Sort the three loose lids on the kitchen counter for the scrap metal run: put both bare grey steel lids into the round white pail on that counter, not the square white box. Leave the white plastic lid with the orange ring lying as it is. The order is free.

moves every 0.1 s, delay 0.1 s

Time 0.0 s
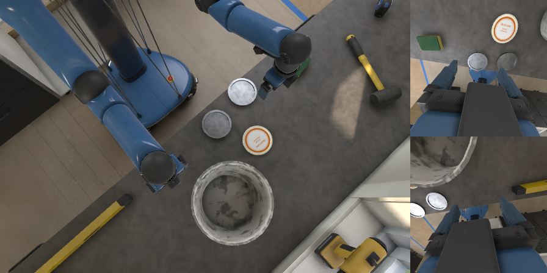C578 R474720267500600500425500434094e423685324 L555718337500600500424500434094e505685395

hold
R505505505498500498500 L499499501497500498500
R513513513496500496500 L496497502493500494500
R521521521493500494500 L493494504488500489500
R528526526491500492500 L491491506483500484500
R531530530490500491500 L489490508480500482500
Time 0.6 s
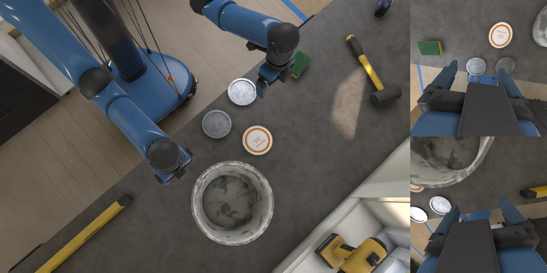C578 R481728273507599492425500434094e423691330 L553716338512598486424500434094e501693399

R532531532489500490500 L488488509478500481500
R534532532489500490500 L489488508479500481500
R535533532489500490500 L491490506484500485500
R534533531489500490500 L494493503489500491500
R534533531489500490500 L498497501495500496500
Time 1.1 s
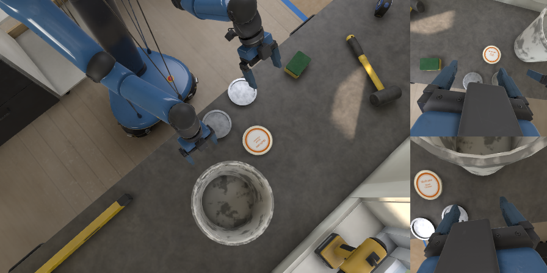C578 R500745290524593472424500434094e421705348 L547710342541579453425500434094e484712417

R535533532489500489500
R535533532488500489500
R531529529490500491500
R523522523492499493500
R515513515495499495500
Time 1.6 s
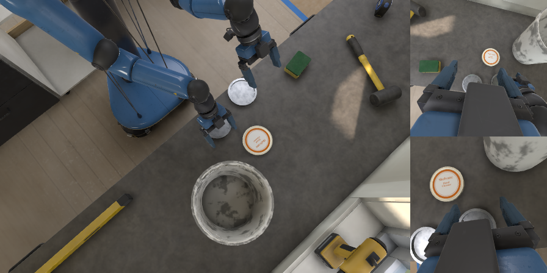C578 R518763307539580454424500435094e420709362 L547710343542577452425500434094e482714420

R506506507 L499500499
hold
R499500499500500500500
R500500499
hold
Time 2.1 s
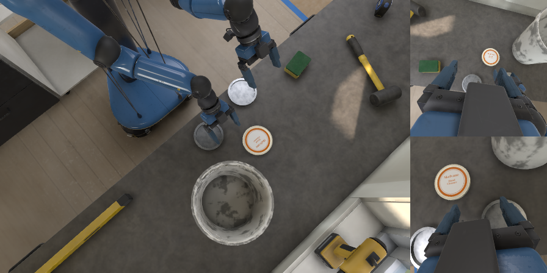C578 R521765309542577452425500434094e421709364 L547710342542577452425500434094e482714419

hold
hold
R492496488
R484494476
R481500473
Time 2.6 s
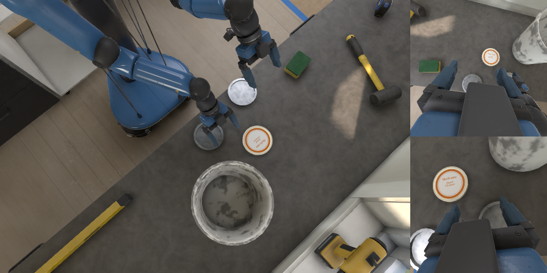C578 R519764306542577452425500434094e421710363 L547710342542577451425500434094e482714419

R484505476 L499499500
R491504486
R497501496
hold
hold
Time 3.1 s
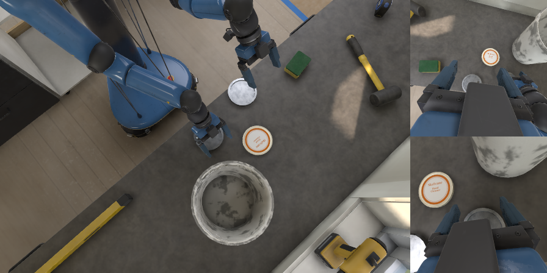C578 R513766298542577452425500434094e417711360 L547710342542577452425500434094e482714419

hold
hold
R500510501
R499519502
R498517502
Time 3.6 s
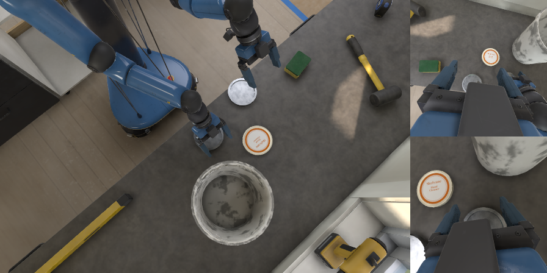C578 R513769298542577452425500434094e417711360 L547710342542577452425500434094e482714420

R498510503
R495505506
R492501508
R494499506
hold
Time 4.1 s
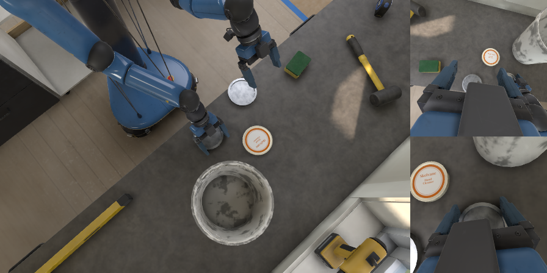C578 R511772301542577452425500434094e415712362 L547710342542577452425500434094e482714420

hold
hold
hold
R500500500
R496500504
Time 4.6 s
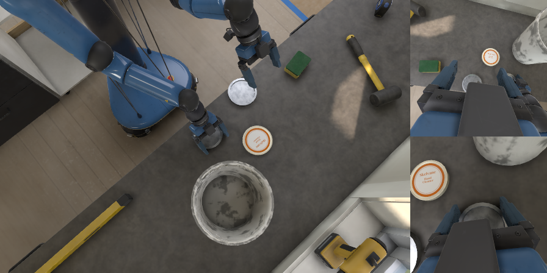C578 R511773301542577452425500434094e414713362 L547710342542577452425500434094e482714420

R490500511
R484500518
R479501523
R479500523
R483500518
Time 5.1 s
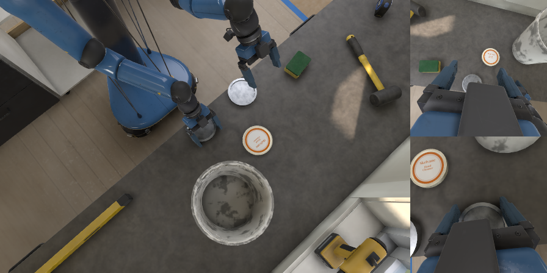C578 R503773309542577452425500434094e406717367 L547710342542577452425500434094e482714420

R491497511
R498492503
R498484504496497501460
R492477514490491502460
R484476526483485504460
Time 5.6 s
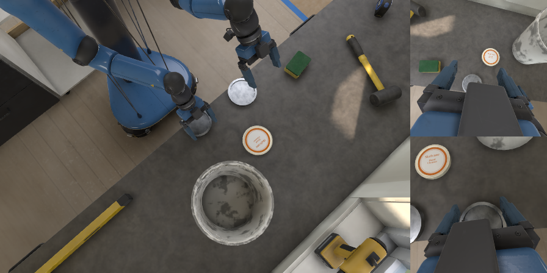C578 R499767315543575450427496431094e399720371 L547710342542577452425500434094e482714420

R478479534476480507460
R477488537471477510472
R480502534469477512500
R485515527467479513500
R488522520465482513500
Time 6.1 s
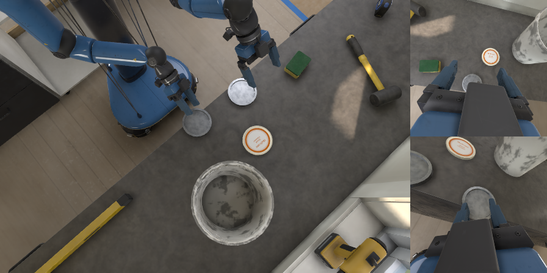C578 R488762333554555436463448423048e379724380 L547710343542577451425500434094e482714420

R492525511464485514500
R495524501464489514500
R498518494465492512500
R501510488469495510500
R502502486475498508500
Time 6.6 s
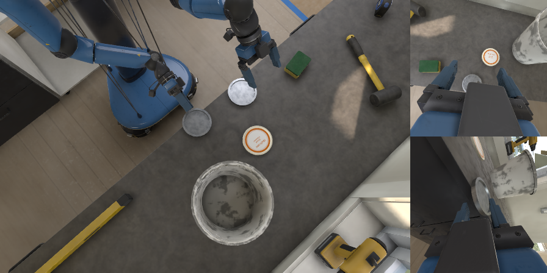C578 R485774335560522423497405470048e378724380 L547710342542577452425500434094e482714419

R502498487481500505500
R502497491488501503500
hold
R500499499
R499499500
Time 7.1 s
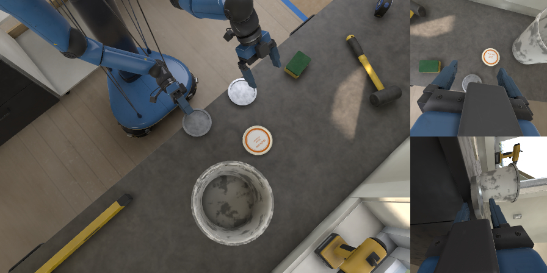C578 R486774330559507419504400494048e387723380 L547710342542577452425500434094e482714420

hold
R500500500500500500460
R500500500500500500460
R500500500500500500460
R500500500500500500460
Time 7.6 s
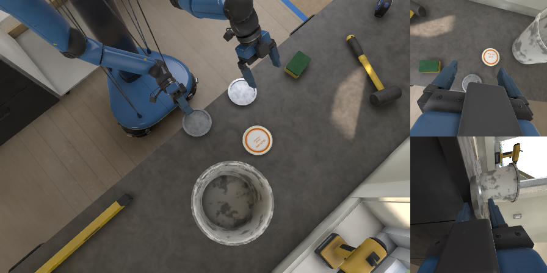C578 R486774330558507419504400494036e386723380 L547710342542577452425500434094e482714420

R500499500500500500471
hold
hold
hold
R501497498
R503491495500499501500 L500500500
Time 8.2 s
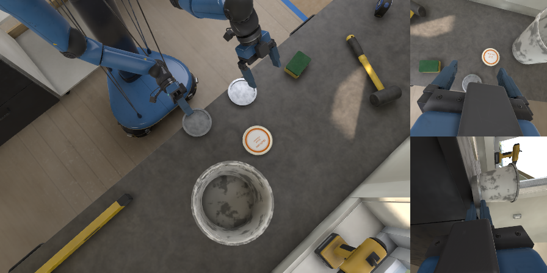C578 R486773330559507419504400495011e386723380 L547710342542577452425500434094e482714419

R506482492500497502500
R510472488500496504500
R513463484499495505500
R516455480499494505500
R517451478499493505500
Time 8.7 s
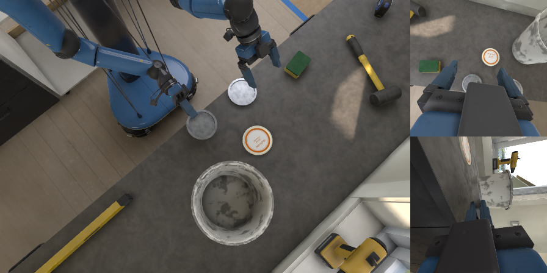C578 R491759323563511424512401495011e381724379 L547710342542577452425500434094e482714420

R518451478499493506500
R518453479499493506500
R517455480499493506500
R516458478499494506500
R517458476499494507500
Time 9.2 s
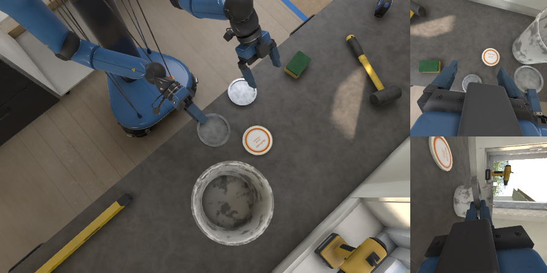C578 R501733311571518432523403498011e382723378 L547710342542577452425500434094e482714420

R518459473500494508500
R519462469502494509500
R519467463503495511500
R519474458505496513500
R519479454507497514500
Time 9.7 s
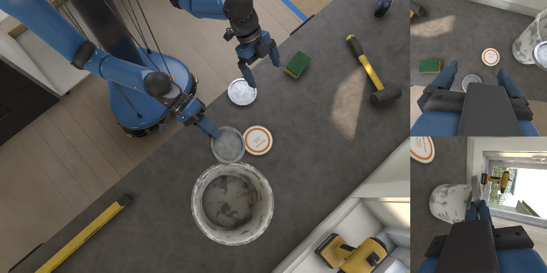C578 R511712292574533441539408498011e399719367 L547710342542577452425500434094e482714420

R518482452508498515500
R517485451509498516500
R517486450509499516500
R515487453508499515500
R513489459507499513500
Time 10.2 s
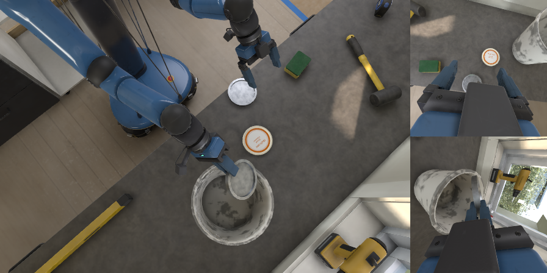C578 R521703265562562451564425486011e424699342 L547710342542577452425500434094e482714420

R512490463507499511500
R509491470506499509500
R508493476504499508500
R506496482503500506500
R504496488502500504500
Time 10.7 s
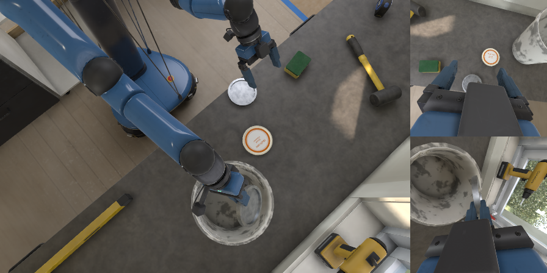C578 R526699247550578461578440480011e437667324 L547710342542577452425500434094e482714420

R502498494501500502500
hold
hold
hold
R500502501 L500501500
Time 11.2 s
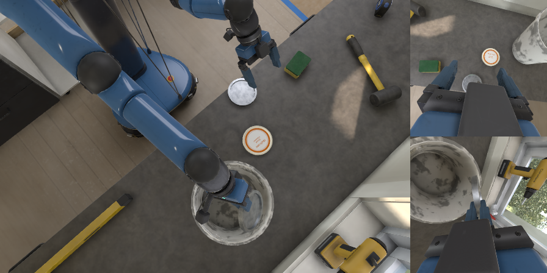C578 R527698245548580463579443479011e440655321 L547710342542577452425500434094e482714420

R500506501e500506500 L500505500e500506500
R500510500e500511500 L500511500e500512500
R500515500e500516500 L500516500e500517500
R500519500e500519500 L500519500e499519500
R500524500e500520500 L500523500e498521502
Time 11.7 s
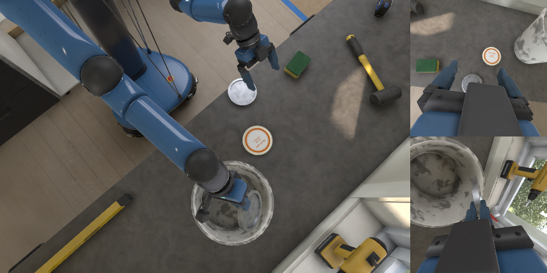C578 R527704245548580463579443479011e440660321 L547716342542577452425500434094e482719420

R500523500e500520500 L500523500e498521502
R500520500e500520500 L499521501e499521501
R499519501e500520500 L499520501e500521500
R499519501e500520500 L500520500e500520500
R500518500e500519500 L500518500e500519500
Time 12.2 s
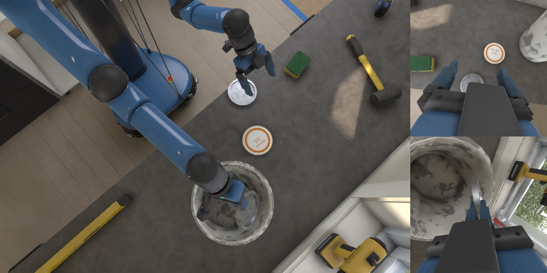C578 R527717245547580463579443479011e440671321 L547729342542577452425500434094e481730420

R500519500e500519500 L500519500e500520500
R500518500e500519500 L500519500e500520500
R500518500e500519500 L499518501e500520500
R500518500e500519500 L499518501e500520500
R499520501e500520500 L500520500e500520500
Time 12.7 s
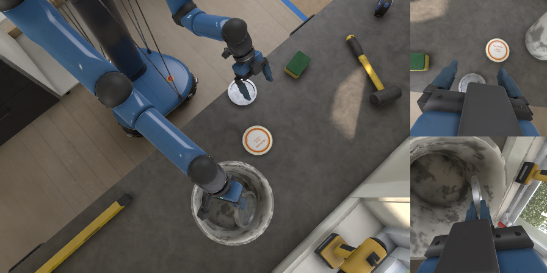C578 R527727245548580462579443479011e440682321 L547740342542577452425500434094e481741420

R499519501e500520500 L500519500e500519500
R500517500e500519500 L500517500e500519500
R500517500e500518500 L500518500e500519500
R500518500e500518500 L500519500e500519500
R500518500e500519500 L499518501e500519500
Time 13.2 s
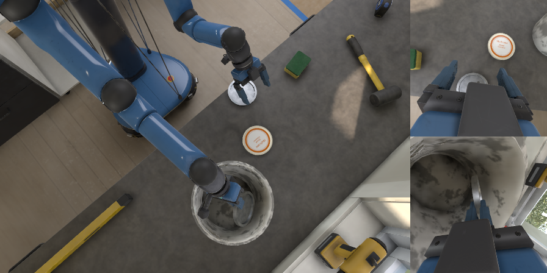C578 R527738245548580462579443479011e440693321 L547750342542577452425500434094e482752420

R500518500e500519500 L499518501e500520500
R499519500e500520500 L500519500e500520500
R499520500e500520500 L500519500e500520500
R500519501e500520500 L500518500e500520500
R500515501e500519500 L500515500e501519498
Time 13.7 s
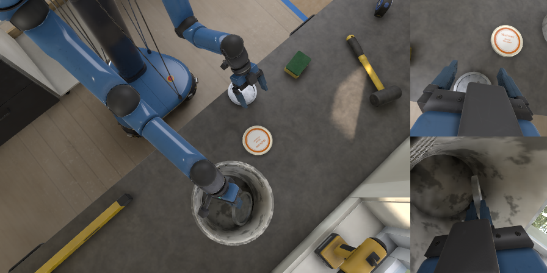C578 R527749245548580463579443479011e440704321 L547761342542577452425500434094e482763420

R500510500e500516500 L500510500e502516497
R500505500e500508500 L500505500e501509498
hold
hold
R499500501
